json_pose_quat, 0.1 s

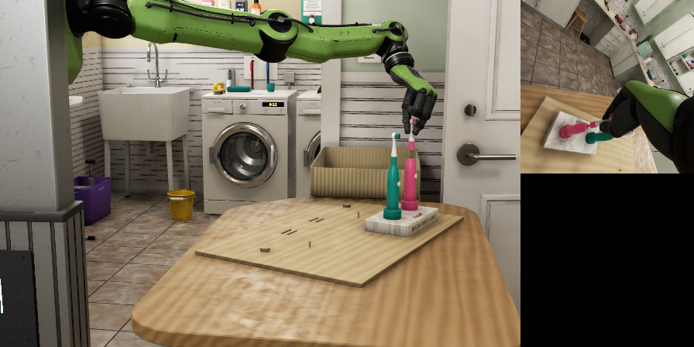R 207 -792 1077, -20 19 -96, -68 -73 0, 0, tips 15 36 124, 16 55 125, 6 44 67, -10 41 60. Base. Camera -1432 -641 1292, 98 11 -19, 11 -99 -1
{"arm": {"position": [0.207, -0.792, 1.077], "rotation": [0.051, -0.921, 0.364, 0.127], "gripper": 0.000, "thumb": [0.015, 0.036, 0.124], "index": [0.016, 0.055, 0.125], "middle": [0.006, 0.044, 0.067], "ring": [-0.010, 0.041, 0.060]}, "base": [0.000, 0.000, 0.000]}

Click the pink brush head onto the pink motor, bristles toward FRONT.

{"arm": {"position": [0.207, -0.792, 1.075], "thumb": [0.016, 0.040, 0.123], "index": [0.017, 0.051, 0.125], "middle": [0.006, 0.044, 0.068]}}
